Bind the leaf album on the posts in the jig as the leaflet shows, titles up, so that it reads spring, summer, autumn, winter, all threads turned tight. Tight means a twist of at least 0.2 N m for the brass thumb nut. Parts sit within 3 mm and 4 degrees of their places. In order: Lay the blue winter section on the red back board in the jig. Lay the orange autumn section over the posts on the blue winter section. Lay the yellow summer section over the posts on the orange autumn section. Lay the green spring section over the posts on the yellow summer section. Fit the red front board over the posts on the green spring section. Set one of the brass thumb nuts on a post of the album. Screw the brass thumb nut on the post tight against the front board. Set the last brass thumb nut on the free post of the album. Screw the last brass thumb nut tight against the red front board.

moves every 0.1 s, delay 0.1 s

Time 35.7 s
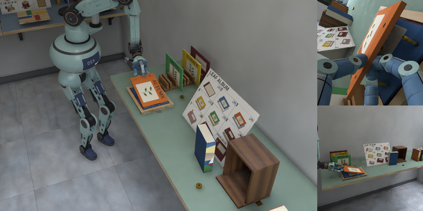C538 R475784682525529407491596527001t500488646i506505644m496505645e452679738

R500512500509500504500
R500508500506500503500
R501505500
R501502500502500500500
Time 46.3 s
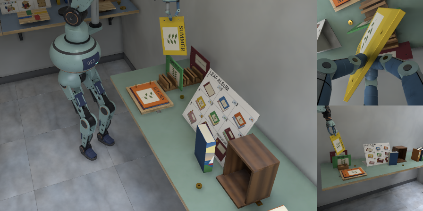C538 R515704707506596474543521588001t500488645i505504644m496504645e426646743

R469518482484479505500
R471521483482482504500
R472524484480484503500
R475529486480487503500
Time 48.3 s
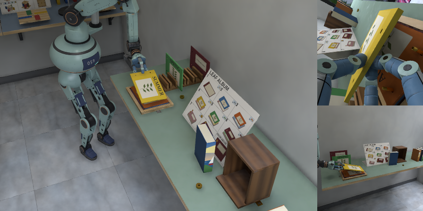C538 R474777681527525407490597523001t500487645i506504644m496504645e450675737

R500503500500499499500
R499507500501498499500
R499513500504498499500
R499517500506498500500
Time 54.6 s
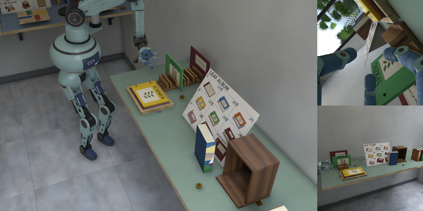C538 R486782717532515406590527535042t500471647i525515647m475515647e457685767

R542499520505496485500
R537500518505496488500
R527500513504496491500
R516500508502497494500
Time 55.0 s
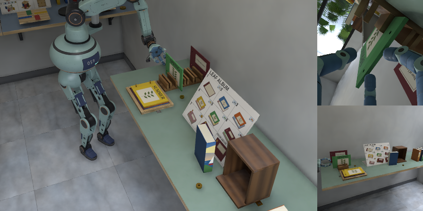C538 R504781726539515409592504539042t500471647i525515647m475515647e457688772

R508500503
hold
R500500500
hold
Rt500505500i495497500m504498500
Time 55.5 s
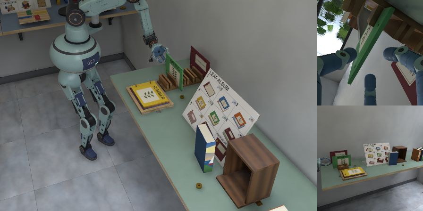C538 R507781727541514410591500541042t500471647i525515647m475515647e458689773

R501500497
R502500494t500505500i495497500m504498500
R504501490t500505500i495497500m504497500
R506502486t500505500i495497500m504497500
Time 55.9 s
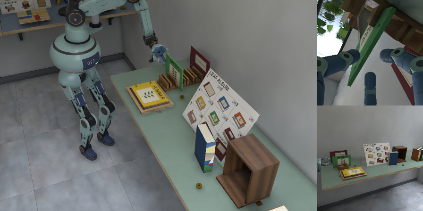C538 R507781726541514410591500541033t500476647i521512647m478513647e458689772

R506503484t500505500i495497500m504497500
R506503485t500505500i495497500m504498500
R505502490t500505500i495497500m505498500
R503501494t500505500i495497500m505498500
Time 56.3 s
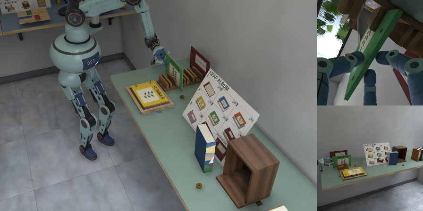C538 R510782719541514410591500541019t500483647i514508647m483509647e459691767

Rt500505500i495497499m505497500
Rt500505500i494497499m504497500
Rt500500499i499499500m505497500
Rt500499499i500499499m505497499
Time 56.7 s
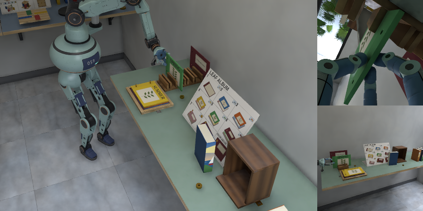C538 R511783718541514410591500541010t500487647i510507647m488507647e459691766

Rm506496499
Rm505496500
Rm505497500
R500498499501500500500t500507497i493495496m508495495
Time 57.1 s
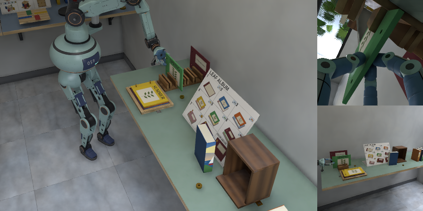C538 R511783718541514410591500541008t500484647i510506646m493505648e459691766

R500491499505500502500t500519490i478487485m521486482
R500483498509500504500t500529481i468481471m531480467
R502473495515500506500t500530479i467481468m532480465
R503465493520500509500m532480465
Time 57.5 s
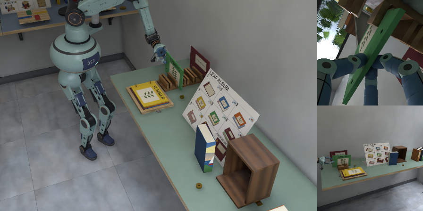C538 R511779717540522411591500541001t500487646i507504645m496504645e456683765

R503461490522500511500
R504462488524500511500
R506463486525501512500
R507464485525501512500
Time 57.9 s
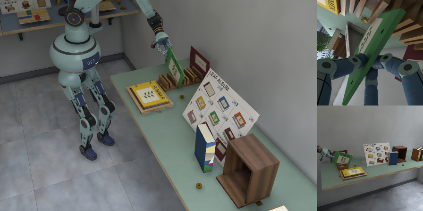C538 R512762713533559426591500541001t500488645i506504644m497504645e441658756

R508464483525500511500
R508464482524499511500
R508461484522499510500
R507458486519498509500
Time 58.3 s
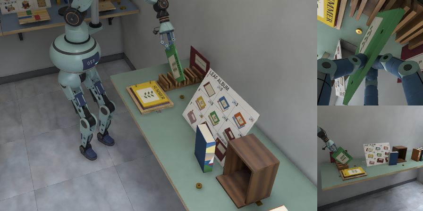C538 R515747706521585452591500541001t500488645i506504644m497504645e430648747

R503459488515496508500
R499464489510493508500
R492475490506488508500
R487486490503483509500
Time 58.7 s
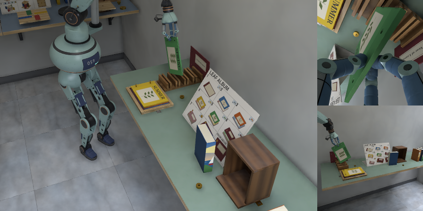C538 R516732701514594470589502546001t500488645i506504644m497504645e427647741

R483495490501479509500
R480501490500477509500
R479504490499475509500
R479506490497476509500
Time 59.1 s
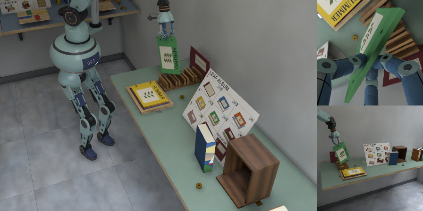C538 R508729696508597477567512573001t500488645i506504644m497504645e424645739

R479508491495476508500
R479510491492476507500
R478513491489477507500
R478515492486479506500
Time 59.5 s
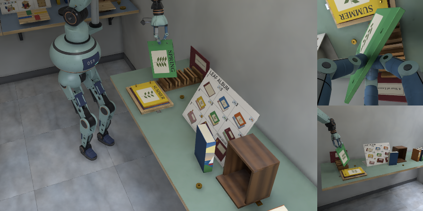C538 R499733692507595470534526590001t500488645i506504644m497504645e419642739

R479520492482480504500
R480524492480482504500
R481527493478485504500
R481530493476487503500
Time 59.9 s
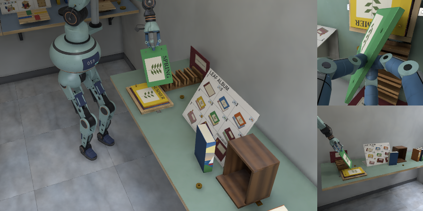C538 R490742688512585449505551586001t500488645i506504644m497504645e415638741

R481534493474488502500
R482536494474490501500
R482540493472493500500
R483542493471494498500
